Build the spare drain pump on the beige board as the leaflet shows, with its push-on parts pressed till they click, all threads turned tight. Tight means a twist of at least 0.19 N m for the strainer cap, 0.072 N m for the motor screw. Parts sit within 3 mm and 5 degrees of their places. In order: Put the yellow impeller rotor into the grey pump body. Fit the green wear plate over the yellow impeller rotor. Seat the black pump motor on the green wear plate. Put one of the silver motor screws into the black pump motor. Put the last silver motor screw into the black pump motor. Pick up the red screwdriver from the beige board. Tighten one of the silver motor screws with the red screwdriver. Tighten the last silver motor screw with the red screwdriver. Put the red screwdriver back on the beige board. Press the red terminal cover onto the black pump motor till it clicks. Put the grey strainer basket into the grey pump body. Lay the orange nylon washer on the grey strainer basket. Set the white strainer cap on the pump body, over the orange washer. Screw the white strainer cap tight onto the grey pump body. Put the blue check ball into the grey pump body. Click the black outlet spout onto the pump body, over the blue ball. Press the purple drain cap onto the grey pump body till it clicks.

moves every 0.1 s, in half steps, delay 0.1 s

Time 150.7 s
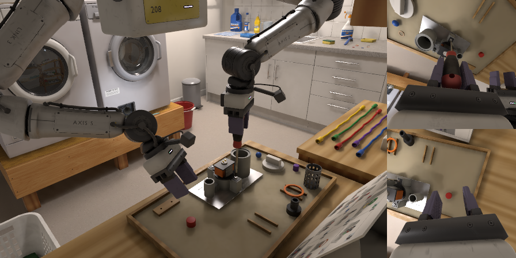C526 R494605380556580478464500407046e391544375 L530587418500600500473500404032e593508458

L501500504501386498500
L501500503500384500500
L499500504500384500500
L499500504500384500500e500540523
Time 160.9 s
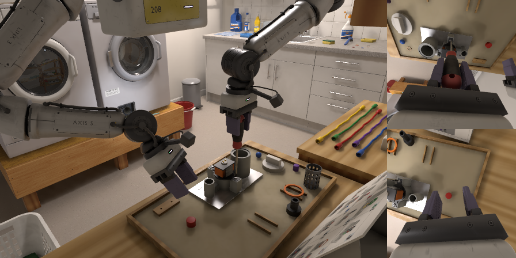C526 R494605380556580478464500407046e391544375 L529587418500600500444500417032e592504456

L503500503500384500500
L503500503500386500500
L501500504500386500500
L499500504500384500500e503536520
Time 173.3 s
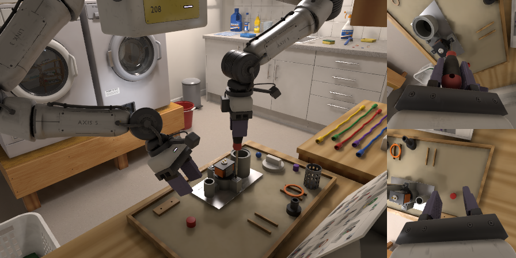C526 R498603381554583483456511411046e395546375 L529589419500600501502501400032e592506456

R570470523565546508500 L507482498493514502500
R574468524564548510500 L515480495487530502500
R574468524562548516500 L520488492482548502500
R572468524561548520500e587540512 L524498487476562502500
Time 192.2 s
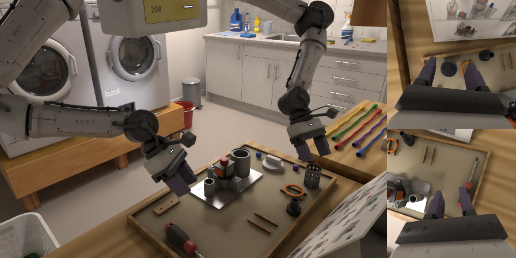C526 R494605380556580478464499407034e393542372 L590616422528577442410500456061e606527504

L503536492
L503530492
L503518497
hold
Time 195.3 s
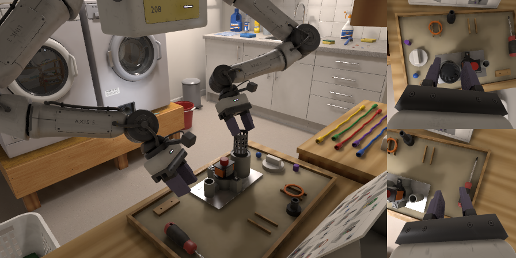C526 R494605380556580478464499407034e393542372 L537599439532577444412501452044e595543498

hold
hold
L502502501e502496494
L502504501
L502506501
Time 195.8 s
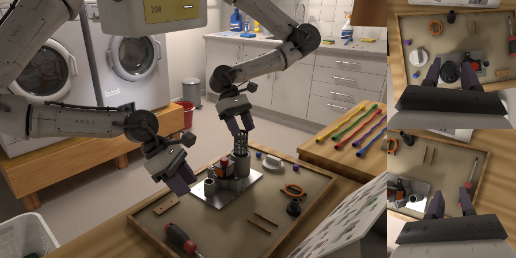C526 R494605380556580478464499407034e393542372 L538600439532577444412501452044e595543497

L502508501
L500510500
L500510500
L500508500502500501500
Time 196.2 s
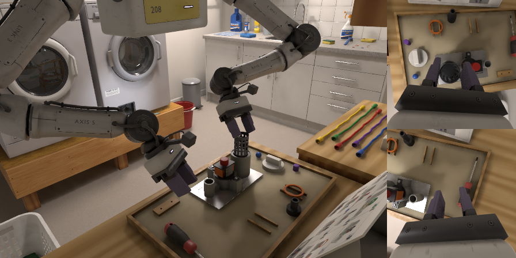C526 R494605380556580478464499407034e393542372 L538601439532577444412501452044e595543498

L500508500
L500508500
L500508500
hold
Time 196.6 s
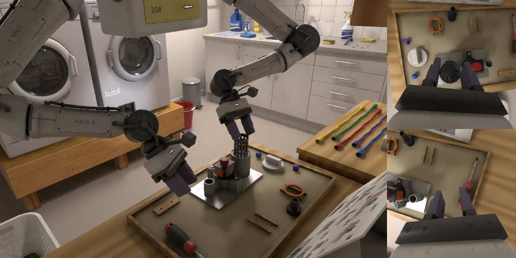C526 R494605380556580478464499407034e393542372 L538603439531577445413501452044e594544498

L500502500
hold
hold
L500516500
L500534500
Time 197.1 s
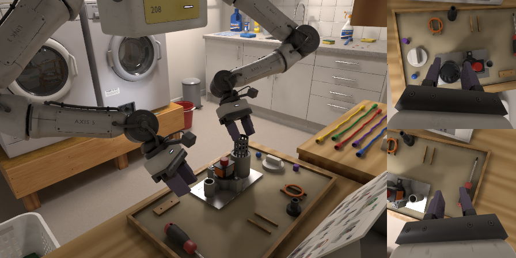C526 R494605380556580478464499407034e393542372 L538604439532577445413501452044e594544498

L497544501
L500542500
L500538500
L500532500
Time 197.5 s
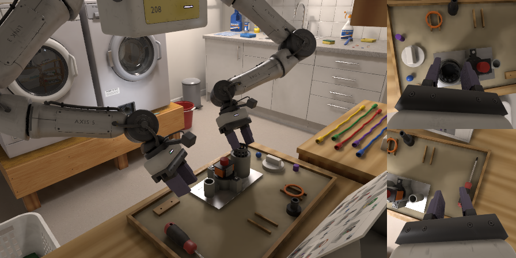C526 R494605380556580478464499407034e393542372 L538613439532577445413501452044e591548498

L500520500
hold
hold
hold
L500500500500500500507
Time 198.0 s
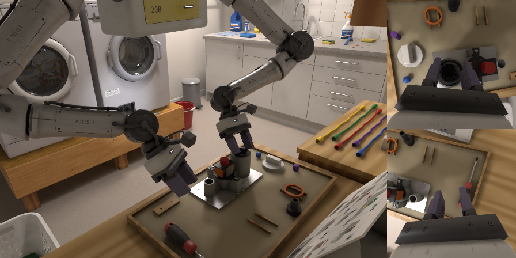C526 R494605380556580478464499407034e393542372 L538616439531577445412501452044e591549499

hold
hold
hold
hold
hold
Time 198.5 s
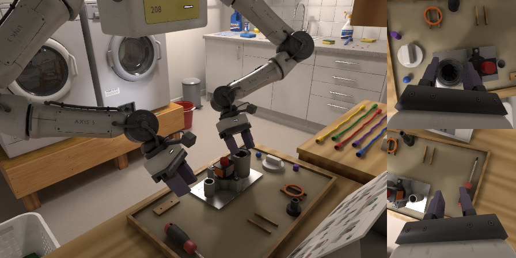C526 R494605380556580478464499407034e393542372 L538616439531577445412501452051e591549499

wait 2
L511488493506500502523
L523482483513502507500
L543492469520504509500
L555510460528506512500
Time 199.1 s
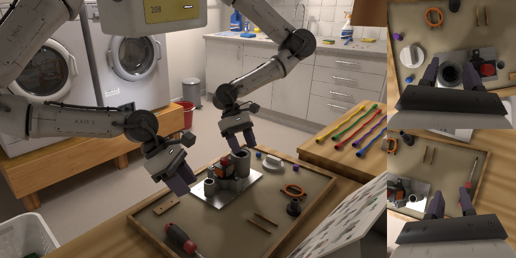C526 R494605380556580478464499407034e393542372 L541614437529581449412501452051e594544497

L560518456533506516500
L561518454533506516500
L563518455533506516500e516446450
L562518456533506516500e511448446
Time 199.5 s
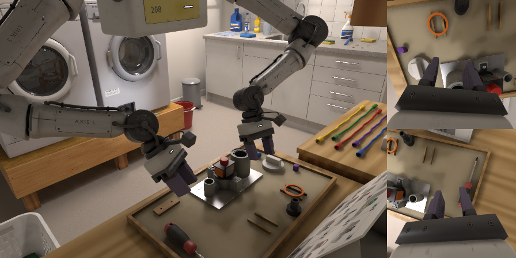C526 R494605380556580478464499407034e393542372 L554618428518593468410502457051e599533488

L562516456533504516500
L560518458533504516500
L555526458531504515500
L549536464527504514500
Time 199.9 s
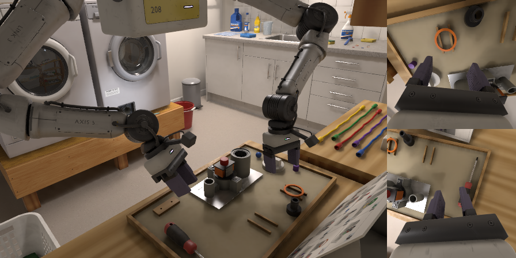C526 R494605380556580478464499407034e393542372 L567622418506599490408501461074e598526477

L528542480516504510500
L511540493
L501526503502500501500
L497510501
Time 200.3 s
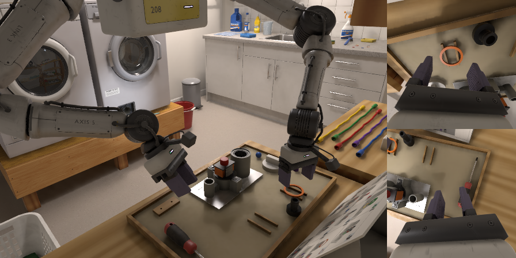C526 R494605380556580478464499407034e393542372 L572630415500600500407500462074e593530473

hold
hold
L501518503
L501534503
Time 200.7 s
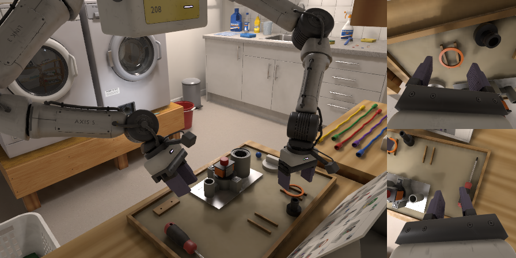C526 R494605380556580478464499407034e393542372 L572630415500600500407500462074e593530473

L499538502
L498530499
L500516500
L500506500
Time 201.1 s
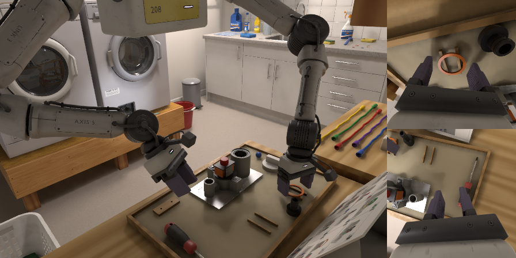C526 R494605380556580478464499407034e393542372 L572638415500600500407500462074e589536472

hold
hold
L500500500501502498480
hold
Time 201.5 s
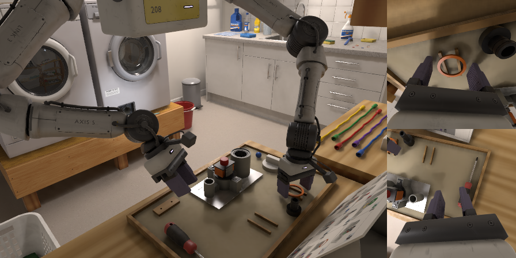C526 R494605380556580478464499407034e393542372 L572638415500600500407500462074e589536472

L500500500500500500500
hold
hold
hold
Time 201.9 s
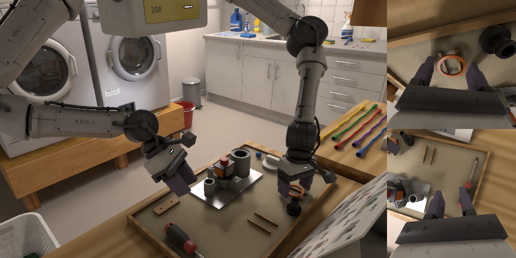C526 R494605380556580478464499407034e393542372 L572638415500600500407500463061e589536472

hold
hold
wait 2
L497470501500498500500
L492438506500496500500
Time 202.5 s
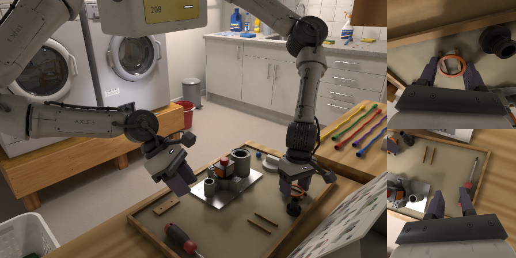C526 R494605380556580478464499407034e393542372 L572638415500600500407500463057e589536472

L473426522500494500500e541448515
L445436542500494500500
L422450559500494500500
L414460567500492500500
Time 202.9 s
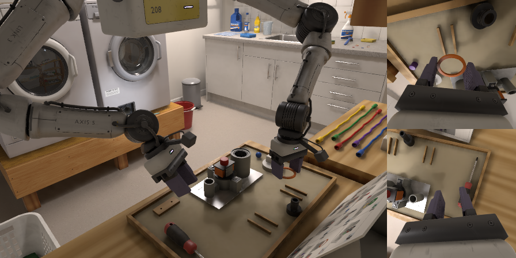C526 R494605380556580478464499407034e393542372 L562622423501600500409501458057e598526476

L411468570502492501500
L410470568502494501500
L413472565500494500500
L422476559500494500500
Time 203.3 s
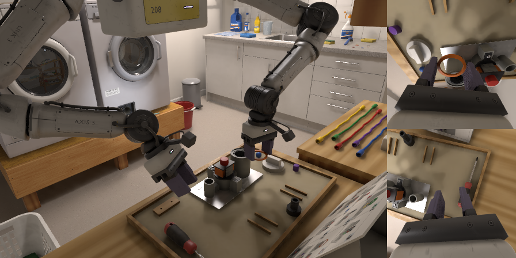C526 R494605380556580478464499407034e393542372 L546616435501600500411501454057e599527479

L447500543
L471524522502498501500
L491524507
hold
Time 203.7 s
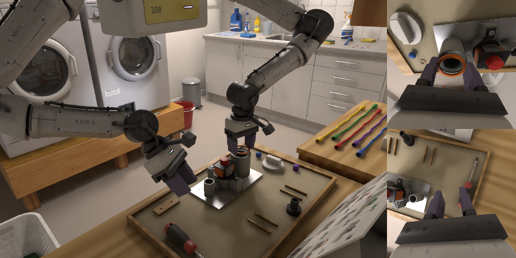C526 R494605380556580478464499407034e393542372 L536617443501600500412501452057e596532481

hold
hold
L501506498
L501512498
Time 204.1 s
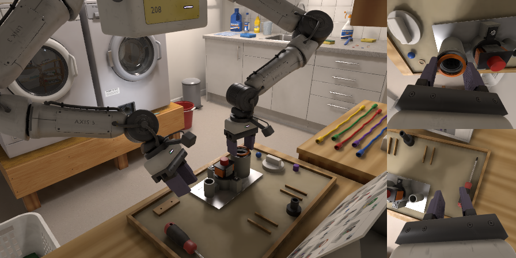C526 R494605380556580478464499407034e393542372 L536618442501600500412501452057e596532481

hold
L500504500499500502500
hold
hold
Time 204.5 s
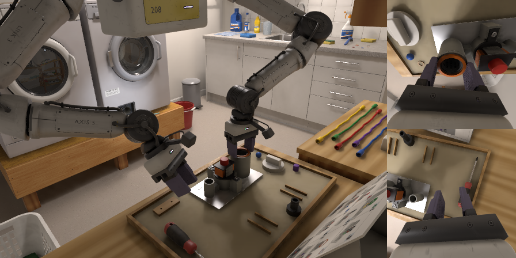C526 R494605380556580478464499407034e393542372 L536619442500600500412500452057e596533481

L500498500500500500506
hold
L500500500
hold
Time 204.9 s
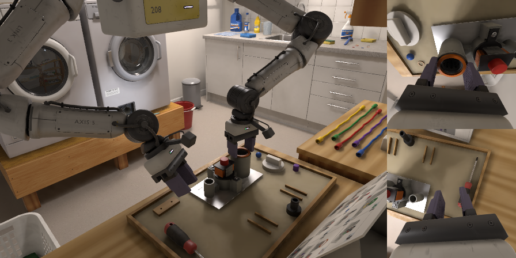C526 R494605380556580478464499407034e393542372 L536619442500600500412500452063e596533481

hold
hold
L516486504500494500500
L535474510500486500500
L565480519500482500500
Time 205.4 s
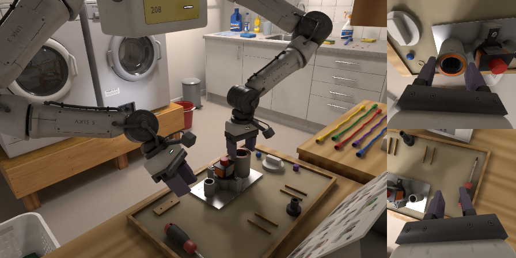C526 R494605380556580478464499407034e393542372 L538617443500600500414500449063e598531484

L587496525500480500500
L598506529500478500500
L597510526500478500500
L579530522500482500500
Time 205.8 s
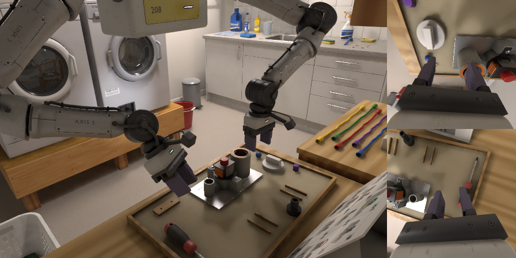C526 R494605380556580478464499407034e393542372 L556616448500600500423500437063e606525497

L558550516500488500500
L528556510500494500500
L511544504
L500526500
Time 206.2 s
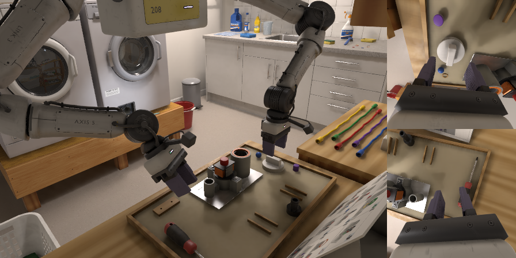C526 R494605380556580478464499407034e393542372 L566626451500600500428500431063e605528501

hold
hold
hold
L500516500500498500470
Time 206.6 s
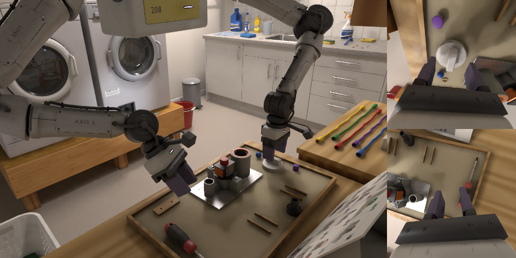C526 R494605380556580478464499407034e393542372 L566628451500600500428500431063e604529501

L500532500500496500500
L500538500
L500530500
L500516500
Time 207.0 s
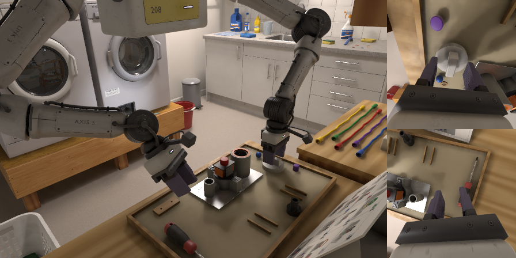C526 R494605380556580478464499407034e393542372 L566634451500600500429500430047e602533500

L500506500
hold
hold
hold
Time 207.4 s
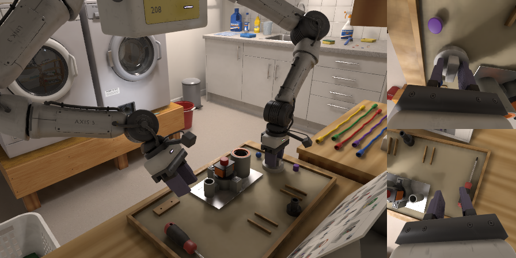C526 R494605380556580478464499407034e393542372 L566635451500600500429500430033e602534499

hold
L500500500500500500467
hold
hold
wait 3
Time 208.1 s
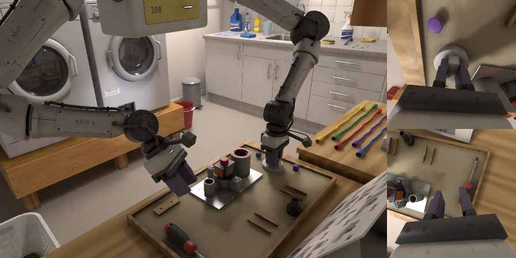C526 R494605380556580478464499407034e393542372 L566635451500600500429500430017e602534499

hold
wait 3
L500470500e511478500
L500440500500498500500
L501414498500492500500
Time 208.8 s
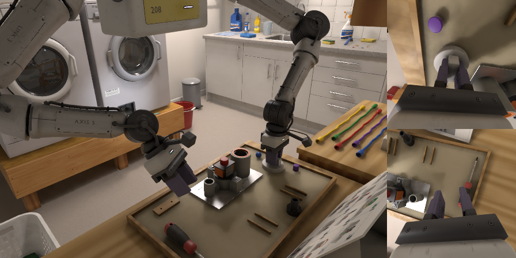C526 R494605380556580478464499407034e393542372 L566631451500600500429500430017e604530500

L492408499500480500500
L482430496500458500500
L473462492500436500500
L467484490500426500500
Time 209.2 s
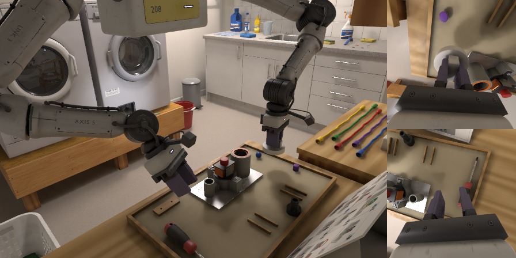C526 R495605380556580478464499407034e393542372 L564616450500600500446500416017e607526504

L467490490500424500500
L469492491500422500500
L469494493500422500500
L469494491500424500500e483530500
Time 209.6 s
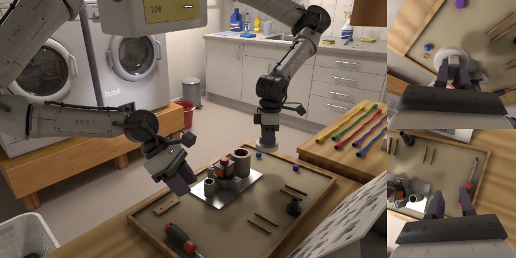C526 R494605380556580478464499407034e393542372 L557613449500600500499500400017e603533506

L469492491500424500500
L467492490500422500500
L467492492500422500500
L469492491500424500500
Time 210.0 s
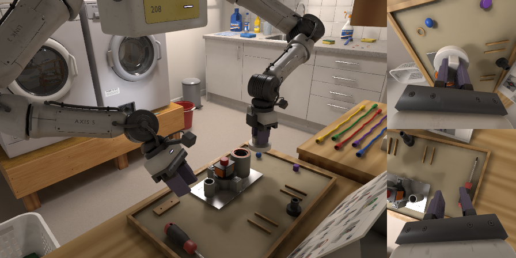C526 R494605380556580478464499407034e393542372 L551612447500600500546500411017e600538506

L469492491500424500500
L469492491498422499500
L469492491498422499500e474534501
L469492491500424500500
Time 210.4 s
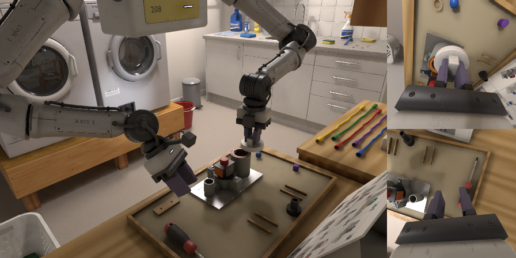C526 R494605380556580478464499407034e393542372 L545610445500600500587500450017e594546507

L469492491500424500500
L470494494500426500500
L473498492500434500500
L482514496500456500500
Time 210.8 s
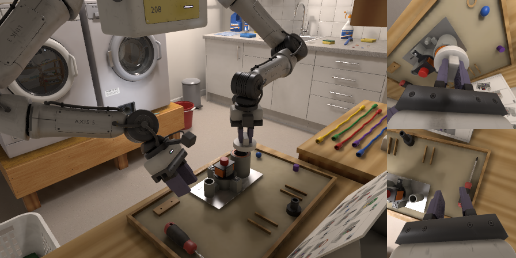C526 R494605380556580478464499407034e393542372 L538609443500600500600500503017e588553508

L491528497498478499500
L498524499
L500510500500498500500
hold
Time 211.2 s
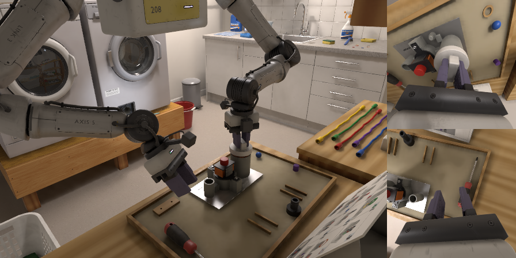C526 R494605380556580478464499407034e393542372 L536612443501600500597499524017e583558509

hold
L500504500
L500510500
L498512499
